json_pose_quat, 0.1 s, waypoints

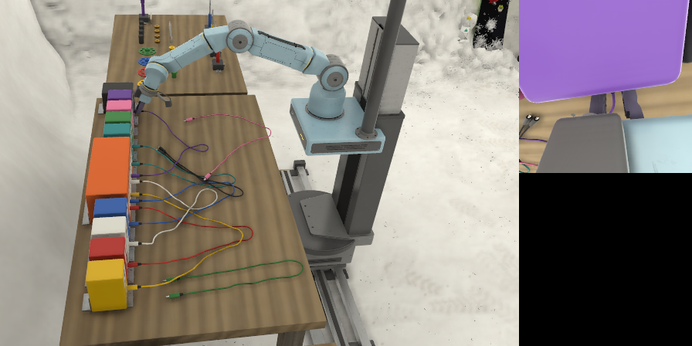R 819 -8 53, 42 0 -91, 0 -100 0, 18. Base. Camera 714 1769 1138, -17 -77 -62, -98 16 7
{"arm": {"position": [0.819, -0.008, 0.053], "rotation": [0.001, 0.976, -0.001, 0.217], "gripper": 0.018}, "base": [0.000, 0.000, 0.000]}

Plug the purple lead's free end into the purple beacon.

{"arm": {"position": [0.819, -0.009, 0.054], "rotation": [-0.004, 0.976, -0.004, 0.219], "gripper": 0.019}}
